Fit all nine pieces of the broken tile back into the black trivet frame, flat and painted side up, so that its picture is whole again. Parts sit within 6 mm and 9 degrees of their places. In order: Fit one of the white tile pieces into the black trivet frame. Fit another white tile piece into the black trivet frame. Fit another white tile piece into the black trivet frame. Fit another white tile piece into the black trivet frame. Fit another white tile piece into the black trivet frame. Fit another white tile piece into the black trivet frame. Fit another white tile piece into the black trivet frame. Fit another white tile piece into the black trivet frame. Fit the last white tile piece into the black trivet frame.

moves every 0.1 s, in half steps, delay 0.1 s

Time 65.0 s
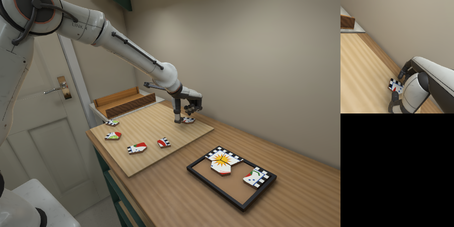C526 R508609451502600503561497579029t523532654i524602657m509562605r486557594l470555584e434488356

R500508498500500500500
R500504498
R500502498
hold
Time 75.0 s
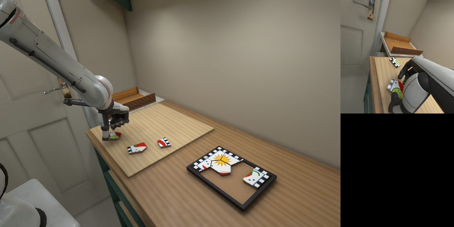C526 R423606431483598504506497600030t523530657i523602658m509562605r486557594l470556584e405470331

R502504500
R503510505500502500500
R501518504
R500520500
R500514498
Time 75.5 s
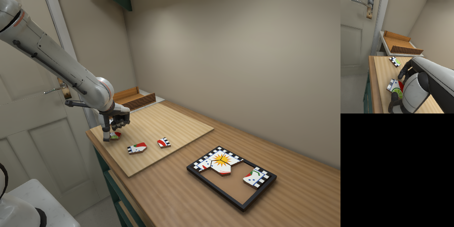C526 R423609432483598504507497600030t523530657i523602658m509562605r486557594l470556584e406471334

R500506498502500500500
R500500498
hold
hold
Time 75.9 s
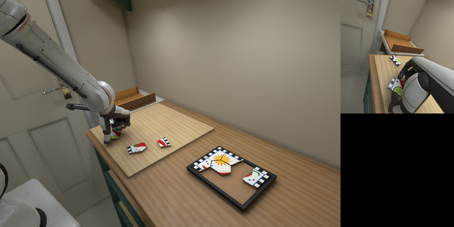C526 R423611432483598504507497600030t523530657i523602658m509562605r486557594l470556584e407471335

Rt500503497i500498498
Rt501505497i501495498
hold
Rt500499501i500499499
Rt499501501i500498499m500500499r500500499l500500499
Rt500502501i501497499m500499495r500500496l500500496
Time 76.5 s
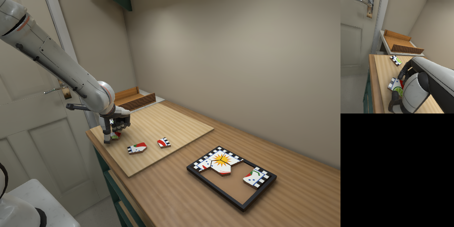C526 R423611432483598505507497600026t523533655i524599656m509562605r486557593l470556584e407471335

Rt500503500i500497499
Rt501505498i501494499m500500495r500500496l501501496
Rm500500495r500500496l501501496
Rr500500496
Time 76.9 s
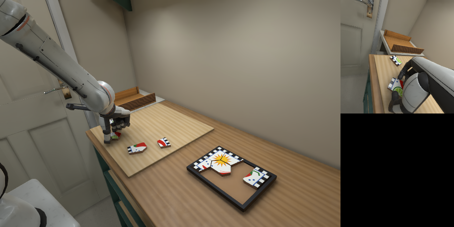C526 R423611432483598504507497600025t523533656i524599656m509561599r486557589l470556579e407471335

Rm500500496r500501496l500501497
R500498498m500500496r499501496l500501497
R501488496
R507474493500498500500m500501496r499501497l500501497
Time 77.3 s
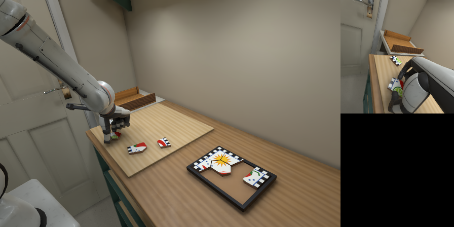C526 R423610431483598504507497600025t524533655i524598657m509561593r486558583l470558575e407471334

R536462473500492500500
R568458449500486500500m500501497r500502498l500501498
R588470432500482502500m500502498
R597484425498480502500
